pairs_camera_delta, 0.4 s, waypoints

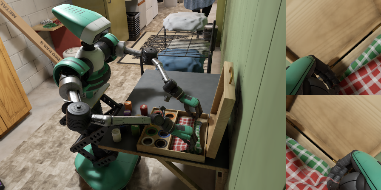R 223 229 1048, 33 78 53, 94 -21 -28, 0, tips 16 43 123, 21 57 125, 4 57 125, -12 53 122, -28 54 109. L 285 123 1203, 29 87 40, -83 3 55, 0, tips 15 -43 122, 21 -56 125, 4 -57 124, -13 -53 122, -28 -55 109. Base. Camera 837, -8 -83 -55

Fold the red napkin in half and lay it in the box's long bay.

R: position x=+17 y=+7 z=-1 rotation rx=+0.0 ry=+0.1 rz=-0.1 grip=+1 thumb thumb_x=+0 thumb_y=+5 thumb_z=-2 index index_x=+0 index_y=-3 index_z=-1 middle middle_x=+0 middle_y=-2 middle_z=-1 ring ring_x=+0 ring_y=+0 ring_z=+0 little little_x=+0 little_y=+0 little_z=+0 | L: position x=+14 y=+6 z=+0 rotation rx=-0.1 ry=+0.1 rz=-0.1 thumb thumb_x=+0 thumb_y=-2 thumb_z=-1 index index_x=-1 index_y=+3 index_z=-1 middle middle_x=+0 middle_y=+0 middle_z=+0 ring ring_x=+0 ring_y=+0 ring_z=+0 | base forward=+0 left=+0 turn_left=+0.0
